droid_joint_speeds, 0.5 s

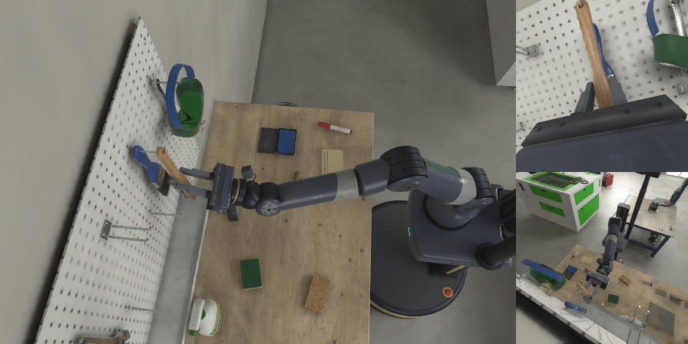R joints -16 51 44 -154 33 -28, 842 162 1421, 92 1 40, 1 -100 -1, 30. Torso joints 591. Camera 556 498 2298, 11 -39 -91, -99 -13 -7

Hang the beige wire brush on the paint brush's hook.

[0.02, 0.18, -0.24, -0.11, 0.07, 0.09, 1.00, 0.000]
